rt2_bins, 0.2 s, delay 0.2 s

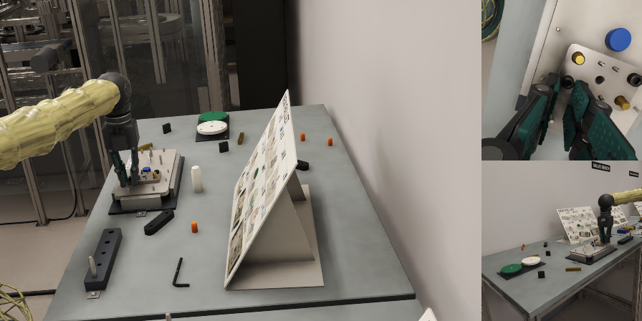R 559 -398 72, 0 0 -100, 90 -43 0, 16. Base. Camera 227 -1653 672, 42 80 -42, 86 -50 -8

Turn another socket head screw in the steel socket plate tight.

0 128 128 128 128 128 129 255 128 128 128
